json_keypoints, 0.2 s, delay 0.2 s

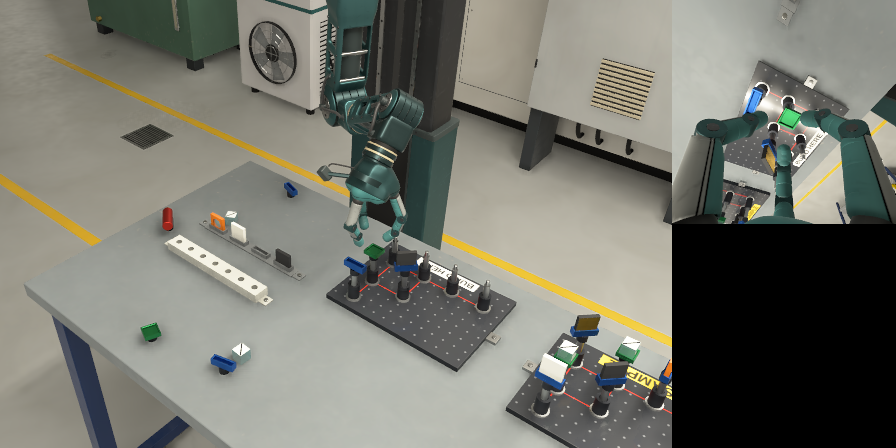R 241 177 991, 0 1 -100, -100 4 0, 46, tips 0 -31 152, 27 16 152, -28 16 152. Base. Camera 1097 783 1768, -63 -51 -59, -64 77 2
{"arm": {"points": [240.7, 175.8, 1111.4, 273.9, 175.4, 991.5, 207.6, 178.1, 991.4], "thumb": [0.0, -30.8, 152.4], "index": [26.9, 15.5, 152.4], "middle": [-28.2, 16.3, 152.1]}, "base": [0.0, 0.0, 0.000]}

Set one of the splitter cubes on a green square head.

{"arm": {"points": [319.9, 159.7, 1104.4, 350.9, 150.7, 984.2, 287.4, 169.8, 984.6], "thumb": [0.0, -31.1, 152.4], "index": [26.4, 15.2, 152.3], "middle": [-27.6, 15.4, 152.1]}, "base": [0.1, 0.0, 0.000]}
